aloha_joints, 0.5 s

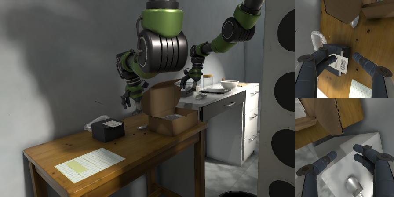R joints 11 35 50 9 -95 -19, 715 -276 174, 52 24 -82, 84 1 54, 35, tips 0 -26 145, 12 26 146, -12 27 146. L joints -6 2 93 13 -94 21, 555 150 145, 61 -3 -79, -76 -32 -57, 32, tips 0 25 145, 12 -24 146, -12 -25 147. Torso joints 707. Base. Camera -295 457 351, 89 -42 -18, -43 -90 -6
[-0.106, 0.028, 1.618, 0.230, -1.641, 0.358, 0.26, 0.000, 0.025, 0.145, 0.012, -0.024, 0.146, -0.012, -0.025, 0.147, 0.185, 0.615, 0.867, 0.151, -1.656, -0.336, 0.28, 0.000, -0.026, 0.145, 0.012, 0.026, 0.146, -0.012, 0.027, 0.146, 0.707, 0.000, 0.000, 0.000]

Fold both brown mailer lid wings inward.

[-0.218, 0.138, 1.519, 0.284, -1.625, 0.817, 0.21, 0.000, 0.023, 0.145, 0.012, -0.023, 0.146, -0.012, -0.022, 0.147, 0.148, 0.695, 0.659, 0.159, -1.597, -0.278, 0.23, 0.000, -0.024, 0.145, 0.012, 0.023, 0.147, -0.012, 0.023, 0.147, 0.707, 0.000, 0.000, 0.000]
